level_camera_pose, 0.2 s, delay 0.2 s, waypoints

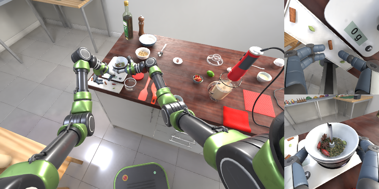R -147 637 667, -71 35 61, 65 0 76, 99, tips 0 -57 145, 12 59 147, -12 58 146. L -240 666 545, 0 100 0, 96 0 29, 29, tips 0 24 130, 12 -23 131, -12 -22 130. Base. Head -9 56. Camera 696, 0 83 55, 100 0 0
R463659417429535561565500576099t500500500i500500500m500500500 L440666386500600500596500529029t500500500i500500500m500500500 B500500500 E500500

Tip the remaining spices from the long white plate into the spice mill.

R463659417429535562566500575084t500528500i500477501m500474501 L440666387500600500572500569030t500500499m500499500 B501500500
